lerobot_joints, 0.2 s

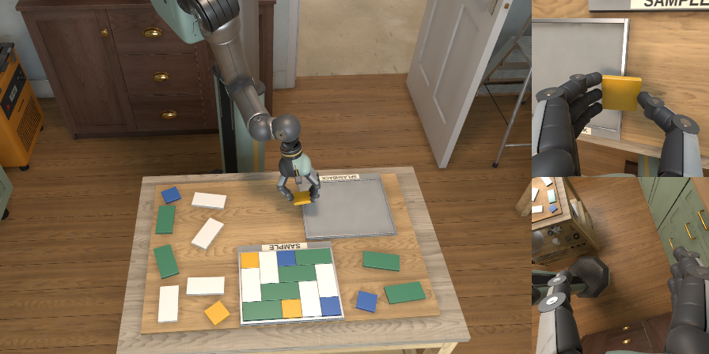R joints 78 120 -41 136 -70 47 172, 316 -376 1332, 40 46 -80, 74 -67 -1, 126, tips 0 -75 145, 23 74 147, 0 74 147, -23 74 147. L joints -16 -12 76 125 49 -96 27, 5 579 928, -7 29 -96, 86 -48 -20, 45, tips 0 32 144, 23 -31 146, 0 -31 146, -23 -31 147. Torso joints 878. Base. Camera 597 1315 2063, -36 -56 -75, -84 54 0
{"right_j1.pos": 77.7, "right_j2.pos": 120.5, "right_j3.pos": -40.7, "right_j4.pos": 135.9, "right_j5.pos": -70.1, "right_j6.pos": 46.9, "right_j7.pos": 172.4, "right_grip.pos": 100, "right_thumb_x.pos": 0.0, "right_thumb_y.pos": -75.3, "right_thumb_z.pos": 145.1, "right_index_x.pos": 23.0, "right_index_y.pos": 73.6, "right_index_z.pos": 146.7, "right_middle_x.pos": 0.0, "right_middle_y.pos": 73.6, "right_middle_z.pos": 146.7, "right_ring_x.pos": -23.0, "right_ring_y.pos": 73.6, "right_ring_z.pos": 146.7, "left_j1.pos": -16.5, "left_j2.pos": -12.4, "left_j3.pos": 75.7, "left_j4.pos": 125.4, "left_j5.pos": 49.0, "left_j6.pos": -96.4, "left_j7.pos": 27.4, "left_grip.pos": 36, "left_thumb_x.pos": 0.0, "left_thumb_y.pos": 31.5, "left_thumb_z.pos": 144.4, "left_index_x.pos": 23.0, "left_index_y.pos": -31.2, "left_index_z.pos": 146.5, "left_middle_x.pos": 0.0, "left_middle_y.pos": -31.3, "left_middle_z.pos": 146.5, "left_ring_x.pos": -23.0, "left_ring_y.pos": -31.2, "left_ring_z.pos": 146.6, "t1.pos": 877.6, "forward.pos": 0.0, "left.pos": 0.0, "turn_left.pos": 0.0}

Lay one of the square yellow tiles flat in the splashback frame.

{"right_j1.pos": 77.7, "right_j2.pos": 120.5, "right_j3.pos": -40.7, "right_j4.pos": 135.9, "right_j5.pos": -70.1, "right_j6.pos": 46.9, "right_j7.pos": 172.4, "right_grip.pos": 100, "right_thumb_x.pos": 0.0, "right_thumb_y.pos": -75.3, "right_thumb_z.pos": 145.1, "right_index_x.pos": 23.0, "right_index_y.pos": 73.6, "right_index_z.pos": 146.8, "right_middle_x.pos": 0.0, "right_middle_y.pos": 73.6, "right_middle_z.pos": 146.8, "right_ring_x.pos": -23.0, "right_ring_y.pos": 73.6, "right_ring_z.pos": 146.8, "left_j1.pos": -18.0, "left_j2.pos": -12.6, "left_j3.pos": 81.6, "left_j4.pos": 122.3, "left_j5.pos": 50.5, "left_j6.pos": -103.5, "left_j7.pos": 21.3, "left_grip.pos": 24, "left_thumb_x.pos": 0.0, "left_thumb_y.pos": 20.6, "left_thumb_z.pos": 142.0, "left_index_x.pos": 23.0, "left_index_y.pos": -26.0, "left_index_z.pos": 145.9, "left_middle_x.pos": 0.0, "left_middle_y.pos": -26.1, "left_middle_z.pos": 145.9, "left_ring_x.pos": -23.0, "left_ring_y.pos": -24.7, "left_ring_z.pos": 145.4, "t1.pos": 877.6, "forward.pos": 0.0, "left.pos": 0.0, "turn_left.pos": 0.0}
